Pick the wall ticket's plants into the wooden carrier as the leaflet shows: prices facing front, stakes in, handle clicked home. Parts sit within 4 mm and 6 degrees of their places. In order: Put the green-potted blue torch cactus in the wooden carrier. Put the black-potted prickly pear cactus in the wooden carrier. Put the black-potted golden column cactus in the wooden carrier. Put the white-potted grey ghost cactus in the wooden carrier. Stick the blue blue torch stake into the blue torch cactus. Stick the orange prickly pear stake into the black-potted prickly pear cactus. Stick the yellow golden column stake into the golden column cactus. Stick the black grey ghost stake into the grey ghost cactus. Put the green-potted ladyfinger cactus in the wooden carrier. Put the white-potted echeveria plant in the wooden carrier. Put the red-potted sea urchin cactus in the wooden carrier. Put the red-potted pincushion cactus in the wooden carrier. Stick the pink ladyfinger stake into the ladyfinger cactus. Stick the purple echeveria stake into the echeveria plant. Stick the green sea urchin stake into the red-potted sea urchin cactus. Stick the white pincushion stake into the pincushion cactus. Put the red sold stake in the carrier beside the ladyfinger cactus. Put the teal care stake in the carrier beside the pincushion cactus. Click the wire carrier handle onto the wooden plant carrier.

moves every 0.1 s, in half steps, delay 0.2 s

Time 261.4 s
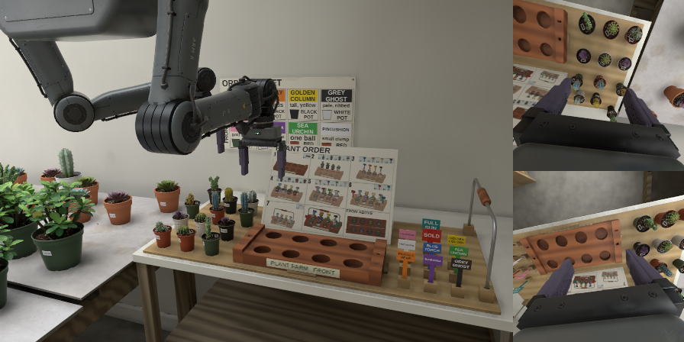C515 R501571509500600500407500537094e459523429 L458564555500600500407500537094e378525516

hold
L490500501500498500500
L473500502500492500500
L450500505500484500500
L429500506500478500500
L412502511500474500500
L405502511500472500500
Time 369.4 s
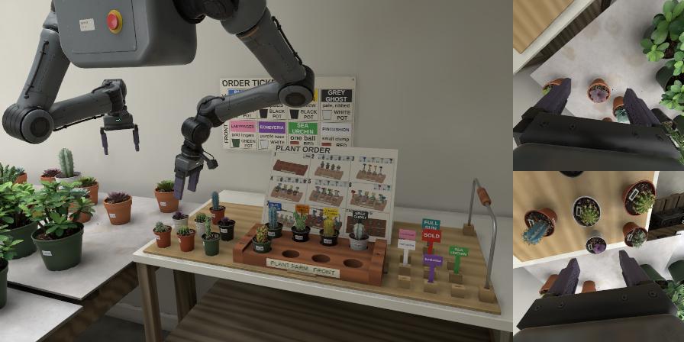C515 R434599561475596511460500408071e521515533 L377572598500600500408500461094e345532518

hold
hold
hold
R500518500
R501538498
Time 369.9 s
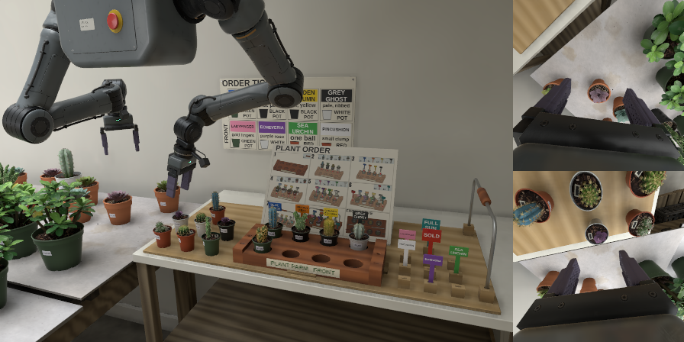C515 R431599564475596511460500408071e519515534 L377572598500600500408500461094e346532518

R501562498
R500576500
R501572498
R501560498e482514495
R500546500
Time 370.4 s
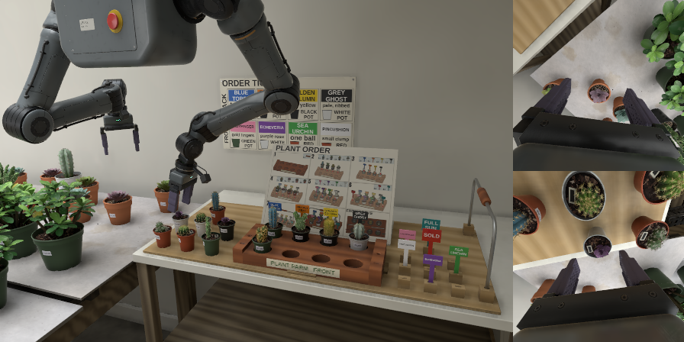C515 R431616564475596511460500408071e515520531 L377572598500600500408500461094e345532518

R499532502
R500518500
hold
hold
R503500499500502500480
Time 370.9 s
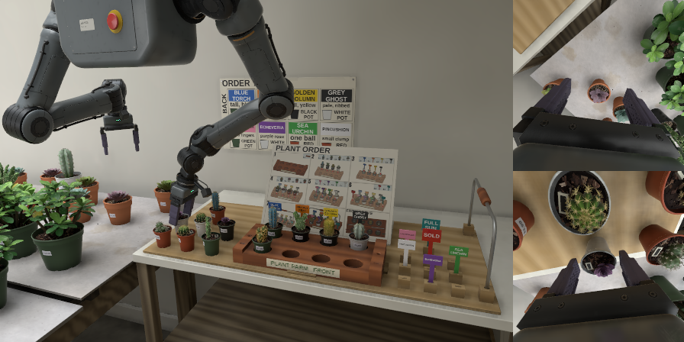C515 R431623564475596511460500408071e512522531 L377572598500600500408500461094e345532518

hold
R500500500
hold
hold
hold
R500496500
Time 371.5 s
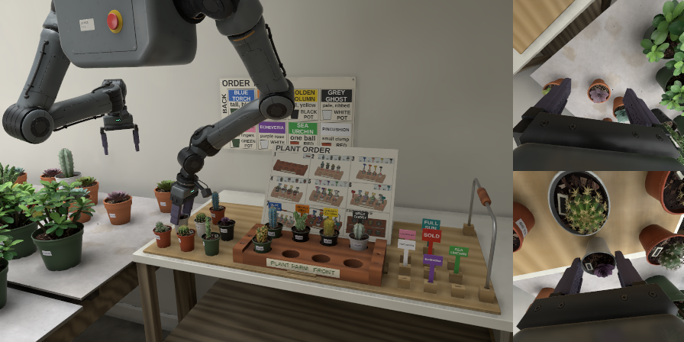C515 R431623563475596511459500409056e512522530 L377572598500600500408500461094e345532518

R500486500
R500470500
R500450500
R499432502e521480512
R499426502e520476516
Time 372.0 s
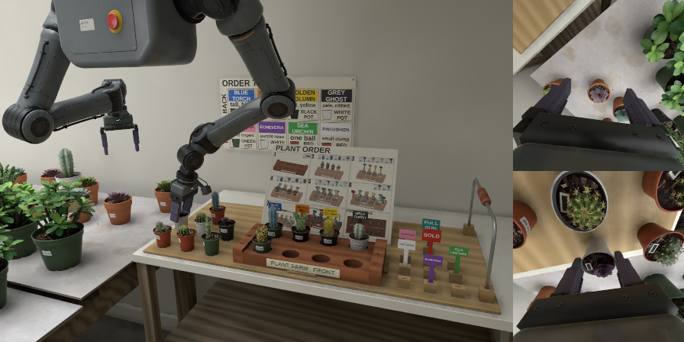C515 R431619563475596511459500409056e515521531 L377572598500600500408500461094e346532518

R502432501
R501448498
R498466499
R497484501
hold
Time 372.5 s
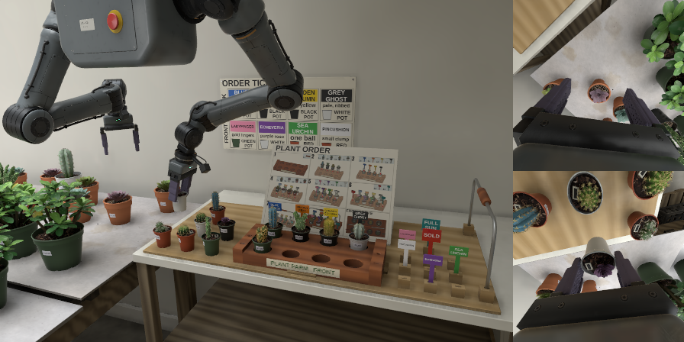C515 R431601563475596511459500409056e519516533 L377572598500600500408500461094e346532518

R500500500
hold
R500496500
R506482496
R514466490
R540462475
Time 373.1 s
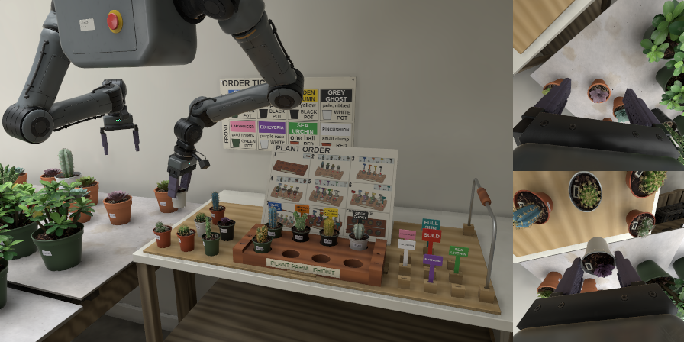C515 R431599563475596511459500409056e519515534 L377572598500600500408500461094e345532518

R566466457
R583478444500498500500e582472448
R587492439e583470433
R590498438e580468419
R588500437
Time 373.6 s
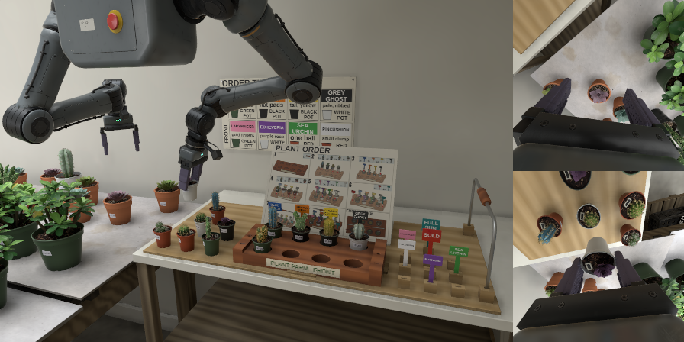C515 R447591553475596511460501408056e538509522 L377572598500600500408500461094e346532518

R590502438500498500500
R590502438
R590500438
R590500438e543444394
R590500438
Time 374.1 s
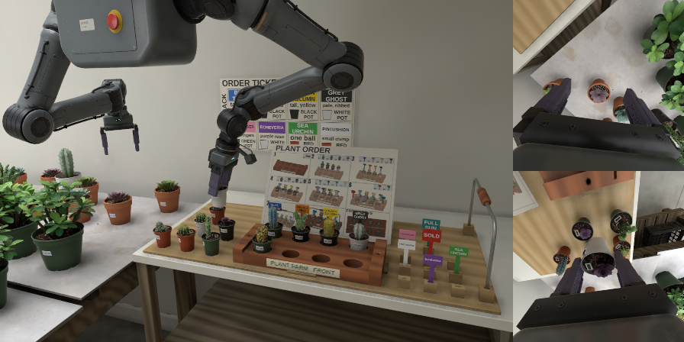C515 R469591537475596511461500408056e553501500 L377572598500600500408500461094e346532518

R591500441500498500500
R590500438
R590500438
R589504440
R587514441
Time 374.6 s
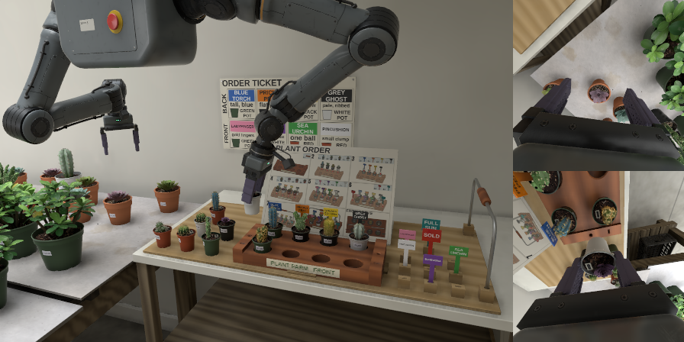C515 R494591520475596511462500408056e561484470 L377572598500600500408500461094e346532518

R578538446
R563562458500498500500
R537578476e501526524
R514584490
R504568500
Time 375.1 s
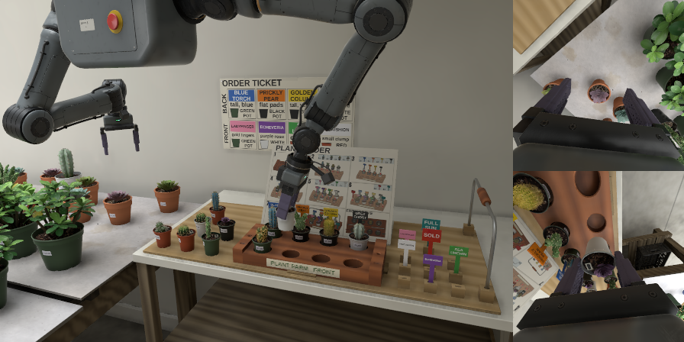C515 R517602504474596511463500407056e559478456 L377572598500600500408500461094e345532518

R499546497
R501534498
R500532500
R499528502
R500524500
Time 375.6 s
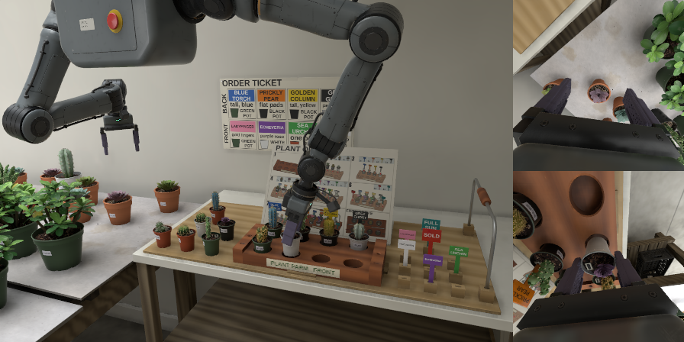C515 R518616504474596511463500407056e559485462 L377572598500600500408500461094e346532518

R500514500
hold
hold
R500500500500500500515
hold
hold
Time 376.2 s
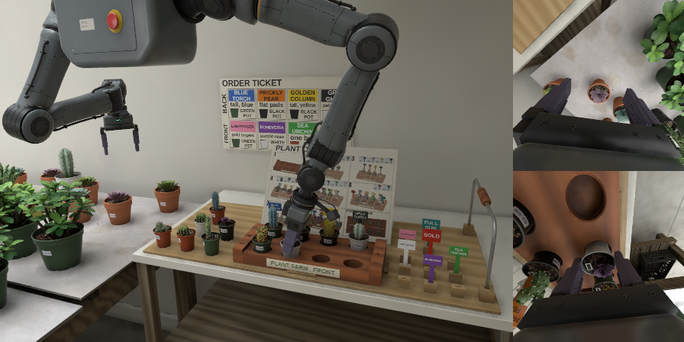C515 R518621504475596511463500407056e558489465 L377572598500600500408500461094e346532518

hold
hold
hold
R500496500
R500482500
R500464500
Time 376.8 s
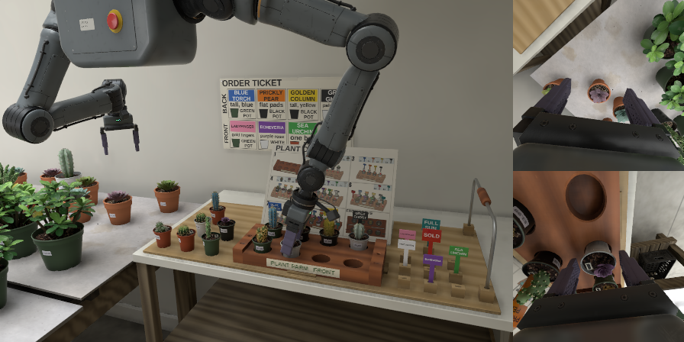C515 R518621504475596511463500407071e558489465 L377572598500600500408500461094e346532517

R497438501
R488420504
R463424514500502500500
R435440524500506500500
R412464533499508502500e504514527
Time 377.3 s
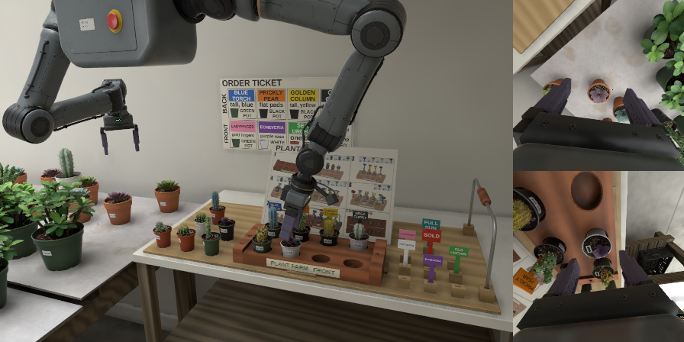C515 R516606504475596511462501407071e559479457 L377572598500600500408500461094e346532517

R403484536499508502500
R402494537500508500500
R399498534500510500500
R401500535500510500500
R404500534500510500500e479566571
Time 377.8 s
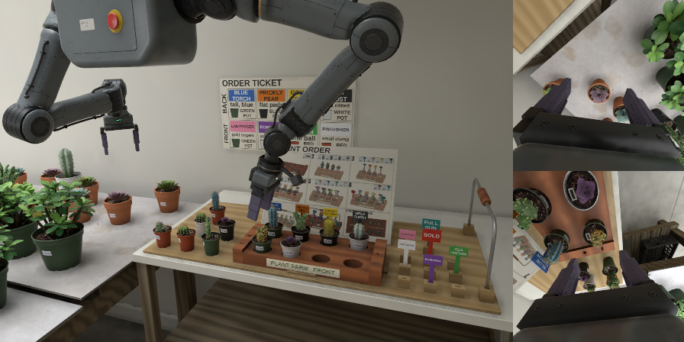C515 R491599513476596512455500410071e559490469 L377572598500600500408500461094e345532518

R404500534500510500500e471566575
R401500535500508500500e461570575
R401500535500508500500e451570573
R403500536500510500500e442568572
R410500534500510500500e437562564
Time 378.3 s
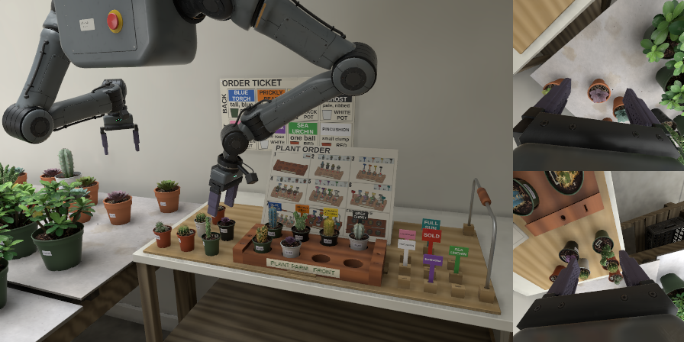C515 R467599522477596514448500415071e552505485 L377572598500600500408500461094e345532518

R418500531500508500500e437556553
R436500521500506500500
R458500514500504500500
R482498508
hold
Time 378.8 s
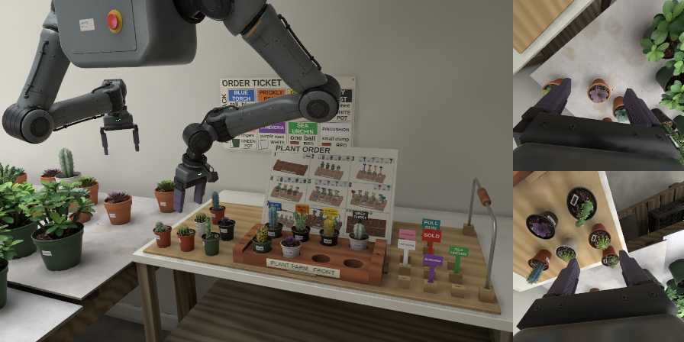C515 R443599531478596516441500419071e536521501 L377572598500600500408500461094e345532518

hold
hold
R500518500
R501540498
R499562497
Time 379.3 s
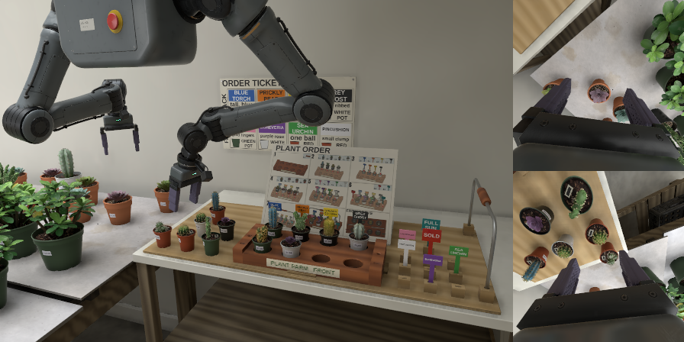C515 R441599532478596516441500420071e534523502 L377572598500600500408500461094e345532518

R499576497e488506510
R500572500e487508512
R502558501e486508508
R501546498
R498534499
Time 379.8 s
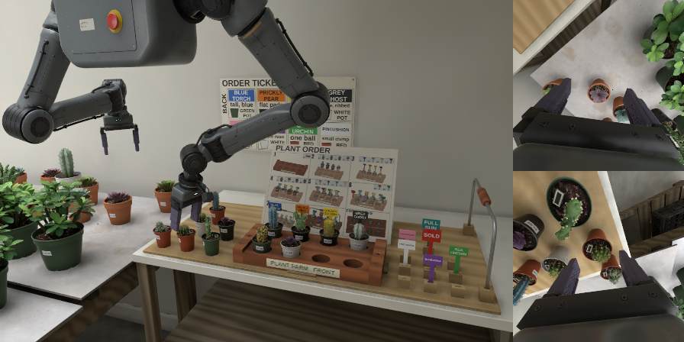C515 R441617532478596516441500420071e530525504 L377572598500600500408500461094e345532518

R500518500
hold
hold
R500500500500500500480
hold
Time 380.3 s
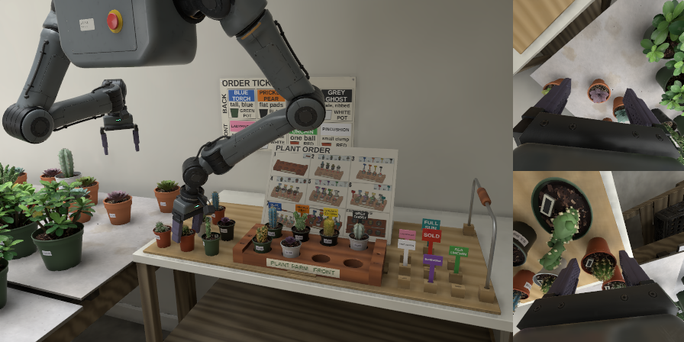C515 R441623531478596516441500419071e529526504 L377572598500600500408500461094e346532518

hold
hold
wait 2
R500496500
R500484500
R500466500
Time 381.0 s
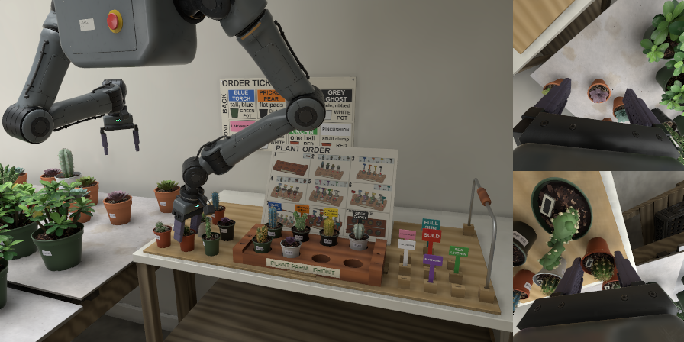C515 R441623531478596516441500419056e529526504 L377572598500600500408500461094e346532518

R500444500
R500426500e521486495
R500418500e518486498
R502422501e510492495
R500440500
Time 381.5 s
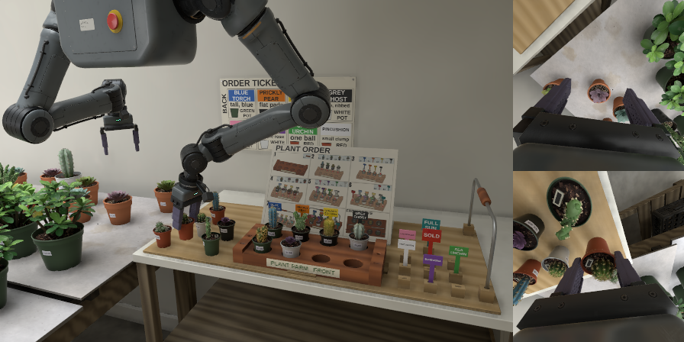C515 R441611531478596517441500419056e532523502 L377572598500600500408500461094e346532518

R500462500
R500482500
hold
hold
hold
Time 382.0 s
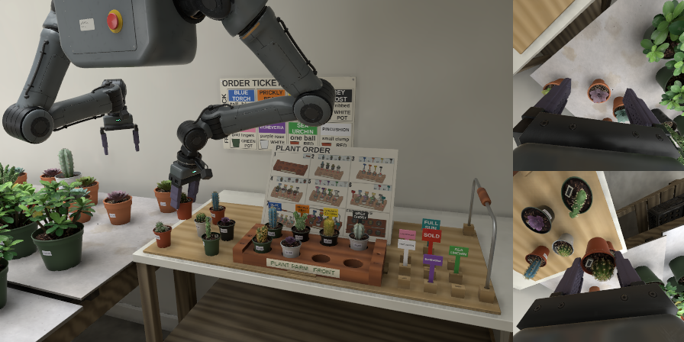C515 R441597531478596516441500419056e534523501 L377572598500600500408500461094e346532518

hold
R508486497
R523472491
R551472483500492500500
R576480474500484500500
R593488465500478500500
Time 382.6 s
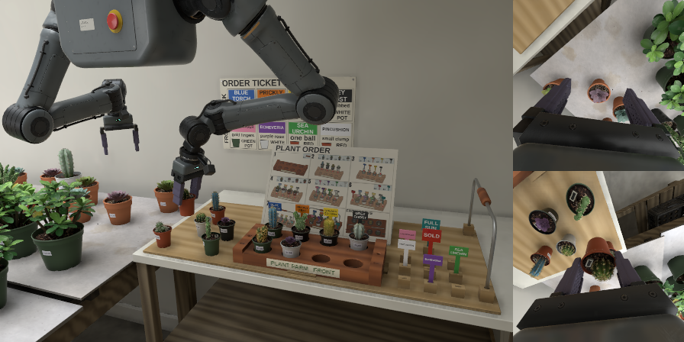C515 R447593529478596516443500418056e539519498 L377572598500600500408500461094e346532518

R598494463500476500500e571420431
R600498463500476500500e560418427
R599500465500476500500e546420424
R600502463500474500500
R600500463500474500500
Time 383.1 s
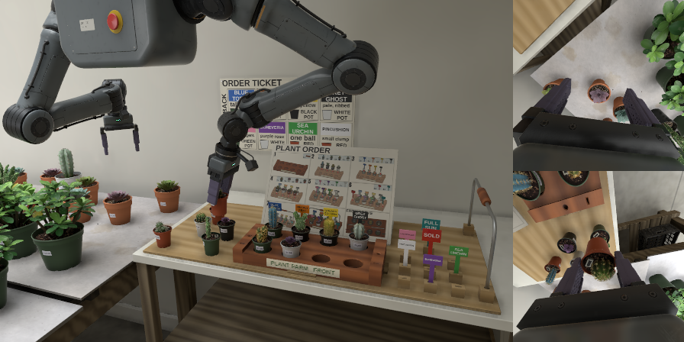C515 R474591519475596511462500407056e556498479 L377572598500600500408500461094e346532518

R600500463500476500500
R600500463500476500500
R600500463500474500500
R602500464498474499500
R600500463498474499500
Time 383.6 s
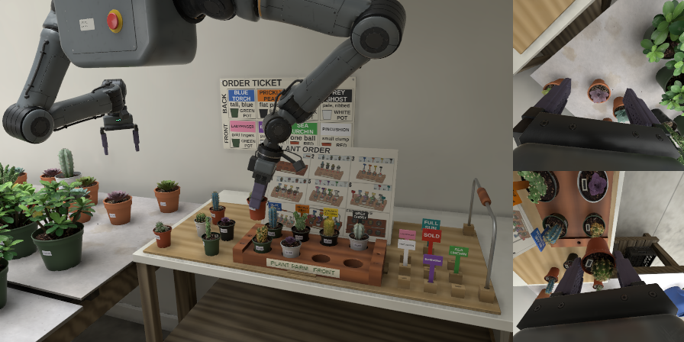C515 R501591509473596504486500401056e560479460 L377572598500600500408500461094e346532517

R600502463500474500500
R600508463500476500500
R597516464500476500500
R582542471500482500500
R562568477500490500500
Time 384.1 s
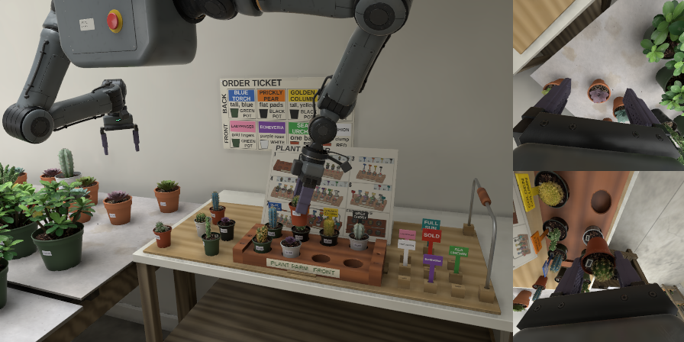C515 R526592500472596498508500400056e559472452 L377572598500600500408500461094e346532517

R535580488e507538539
R513578494e506540545
R504562501e502536535
R500544500499500497500
R499532497
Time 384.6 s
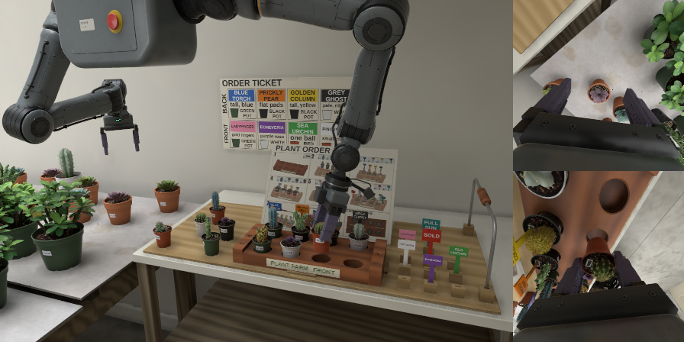C515 R538611495472596496515500401056e560479459 L377572598500600500408500461094e345532518

R500530500
R500528500
R500524500
R500514500
hold
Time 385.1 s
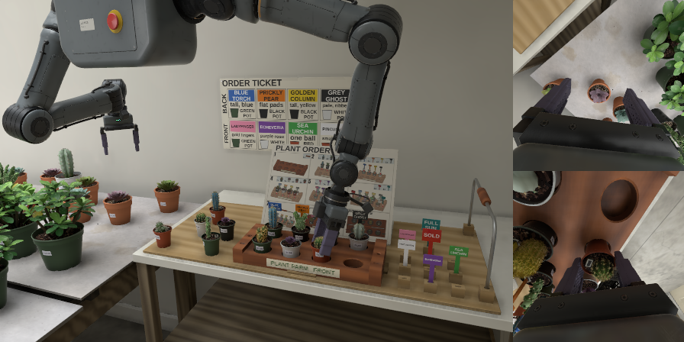C515 R538621495473596496515500401056e559487465 L377572598500600500408500461094e345532518

hold
R500500500502500501516
hold
hold
hold
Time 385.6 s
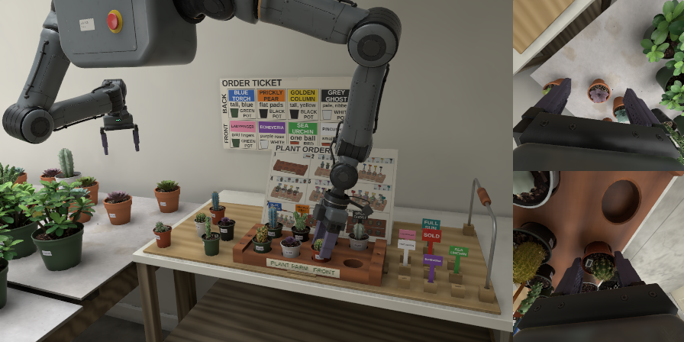C515 R538621495473596496515501401056e559487465 L377572598500600500408500461094e345532518

hold
hold
R500490500
R500472500
R497446501
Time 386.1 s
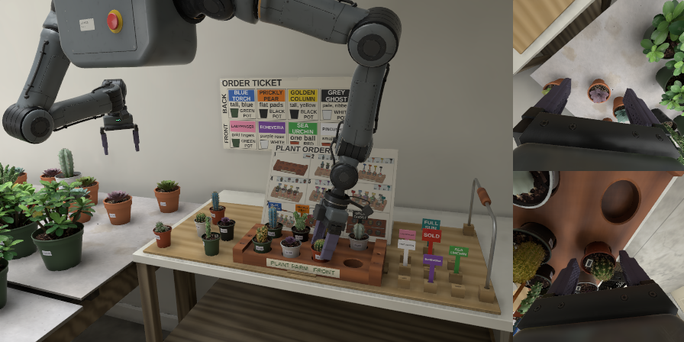C515 R538621495473596496515501401072e559487465 L377572598500600500408500461094e346532518

R492420503
R470418510498502499500
R438432521498506499500
R412456533499510502500
R400480537499514502500
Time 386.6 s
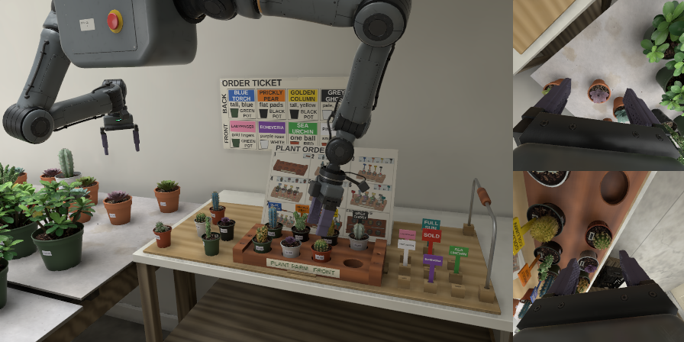C515 R531602498474596497513500401072e560476456 L378572598500600500408500461094e346532518

R398494538500514500500e504528534
R395498539502514501500e503536544
R397498540500516500500
R396500537499516502500
R395500539501514503500
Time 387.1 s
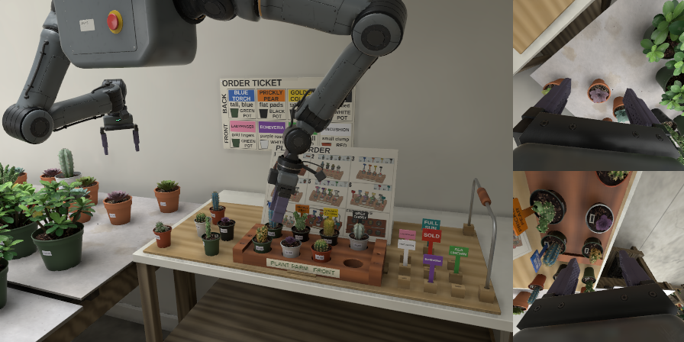C515 R503599509473596500499500400072e560484465 L377572598500600500408500461094e345532518

R398500538500514500500
R398500538500514500500
R398500538500514500500e471562575
R396500537500516500500e461564579
R397500540500516500500
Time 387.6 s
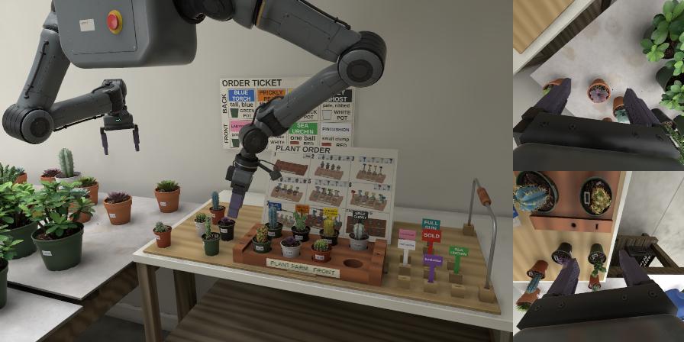C515 R477599518473596504486500401072e556498478 L377572598500600500408500461094e345532518

R398500538500514500500
R400500539500514500500
R398500538500514500500
R396498537500514500500e415556566
R400498537500514500500e413550559
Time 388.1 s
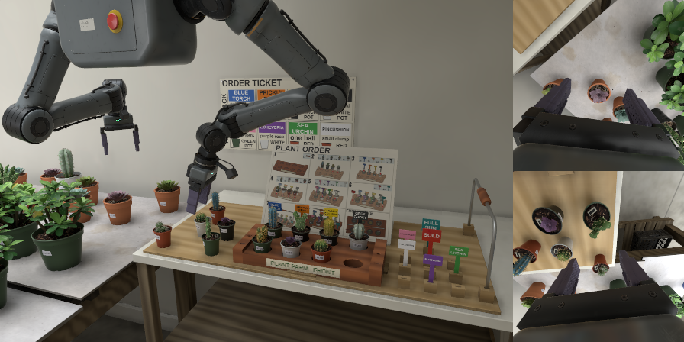C515 R446599530474596508471500404072e537519502 L377572598500600500408500461094e345532518

R407500537500514500500e411544547
R421500528500512500500e423534535
R443498521500508500500
R470500512500504500500
R490500505
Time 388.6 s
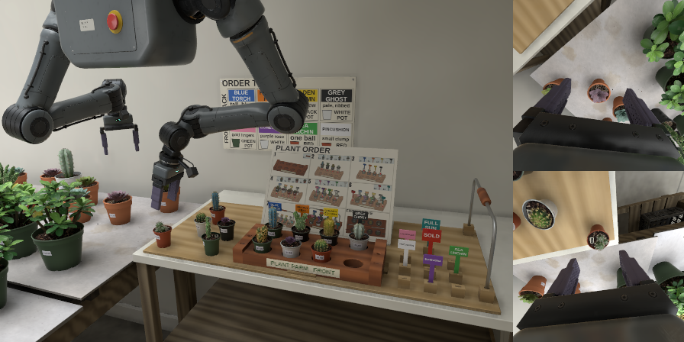C515 R423599538475596511460500408072e519529513 L377572598500600500408500461094e345532518

R498500499
hold
R500500500
R502510501
R502526501
R501548498
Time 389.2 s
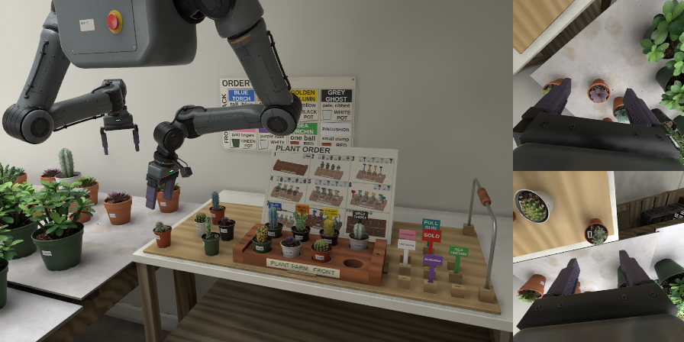C515 R421599539475596511459500409072e514530514 L377572598500600500408500461094e345532518

R499570497
R501576498e494498504
R500568500e491500507
R501554503e490502505
R500540500e490504503
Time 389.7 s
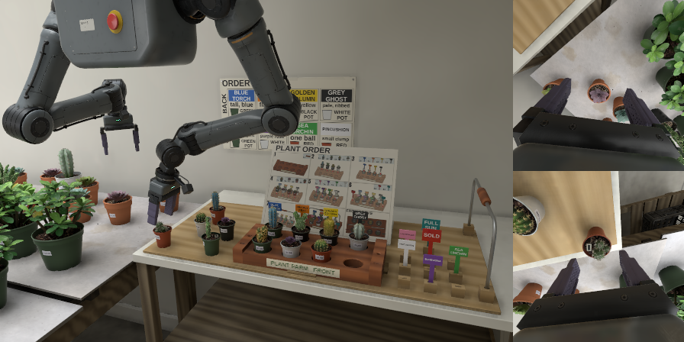C515 R421616539475596511459500409072e513530515 L377572598500600500408500461094e345532518

R501524498
R501510498
hold
hold
R500500500500500500480
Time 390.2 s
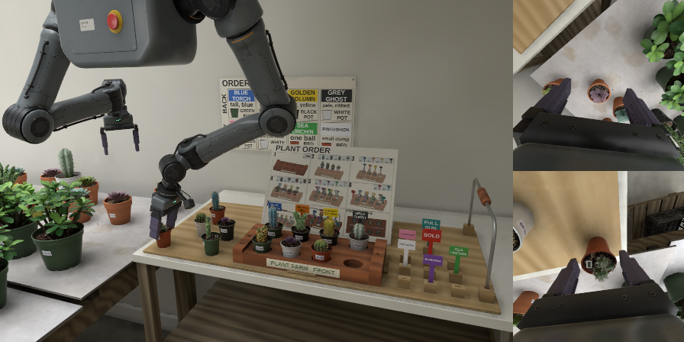C515 R421623539475596511459500409072e512531515 L377572598500600500408500461094e345532518

hold
hold
hold
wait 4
R500492500
R500478500
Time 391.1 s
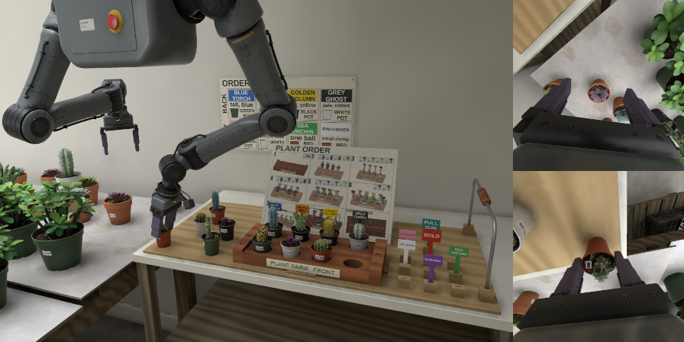C515 R421623539475596511459500409056e512531515 L377572598500600500408500461094e345532518

R500460500
R500440500
R499430502
R499430502e504498500
R500440500e499500502
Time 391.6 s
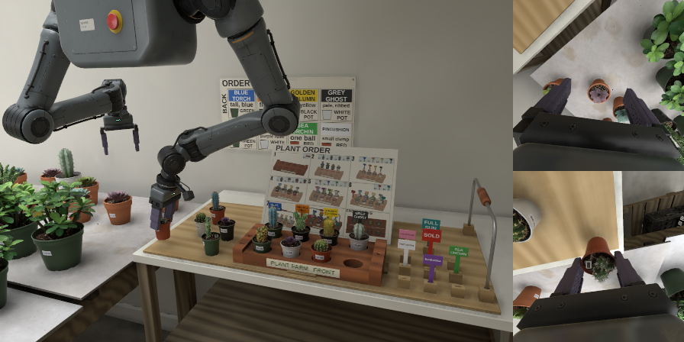C515 R421613539474596511459500409056e515530514 L377572598500600500408500461094e346532518

R500456500e496502500
R498474499e496502500
hold
hold
hold
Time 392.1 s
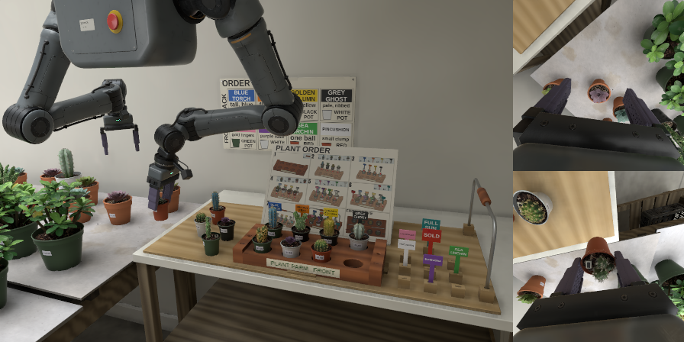C515 R421600539474596511459500409056e515530514 L377572598500600500408500461094e345532518

hold
R507484498
R517466496
R542460486
R566464474501496498500
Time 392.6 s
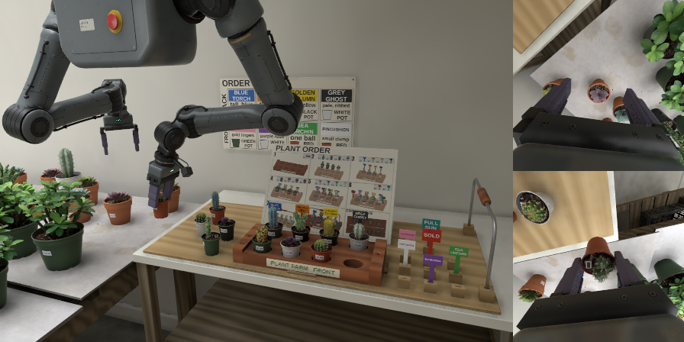C515 R423597539474596511459500409056e516530513 L377572598500600500408500461094e345532518

R588478467501494498500
R595492466500494500500
R597498464499494502500e594446433
R598500462499492502500e588438427
R598500462500492500500e578434419
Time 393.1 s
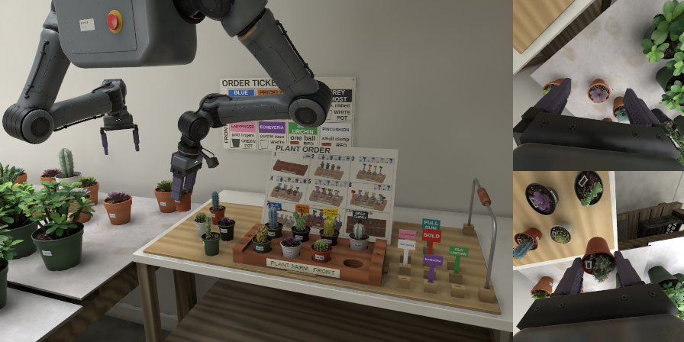C515 R443591531475596511463500407056e532524504 L377572598500600500408500461094e346532518

R598500463500494500500e565430414
R598500463500494500500e555426412
R600500463500494500500
R599500465500494500500
R599500465500492500500
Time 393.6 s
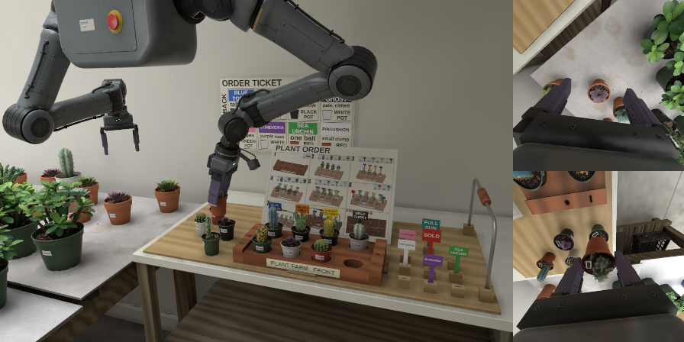C515 R470591520474596508469500405056e552505481 L377572598500600500408500461094e346532518

R598500463500492500500
R598500463500494500500
R597500464500494500500
R600500463500494500500
R600500463500494500500
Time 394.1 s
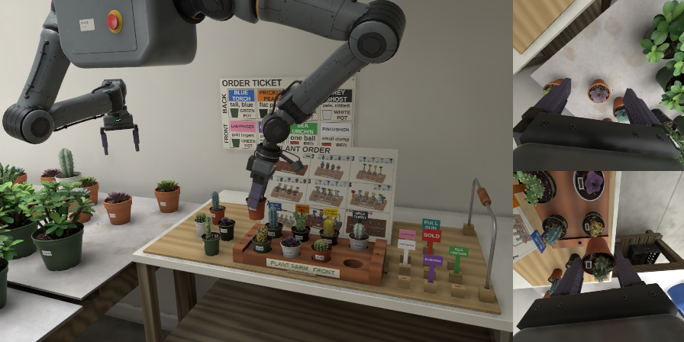C515 R498591510473596507476500403056e558485460 L377572598500600500408500461094e346532518

R598502463500494500500
R597500464501492498500
R597500464501492498500
R600500463498494499500
R600502463498494499500
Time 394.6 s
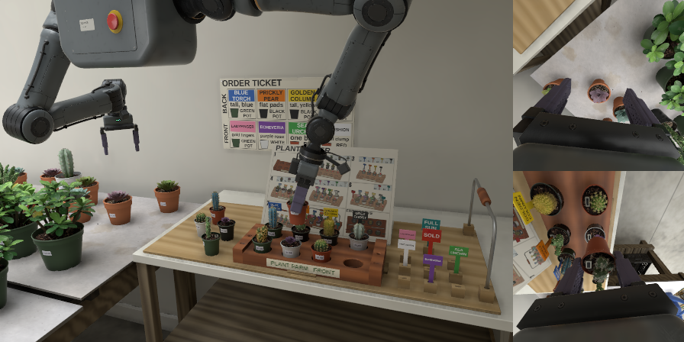C515 R528591499473596505483501401056e557469446 L377572598500600500408500461094e346532518

R597508464500494500500
R593520465500494500500
R580544471500494500500
R559570480
R530580488e508550540
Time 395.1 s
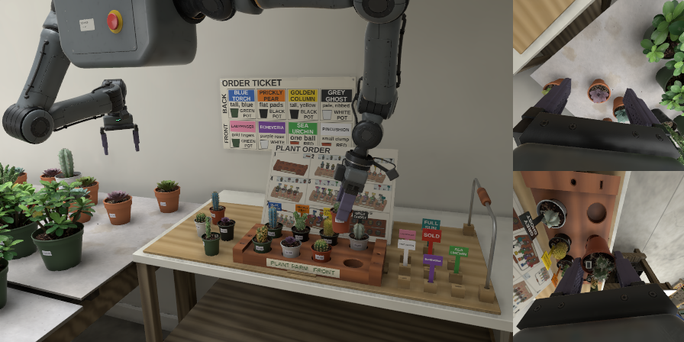C515 R554596489472596503489500401056e557469446 L378572598500600500408500461094e345532518

R508578495e505548538
R502560501e503538531
R498542499
R503532499
R501530498
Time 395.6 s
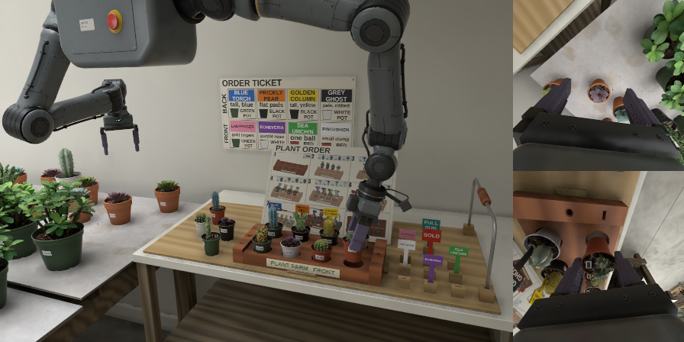C515 R557615488472596503489500401056e558481456 L377572598500600500408500461094e345532518

R498528499
R499524502
R500514500
hold
hold
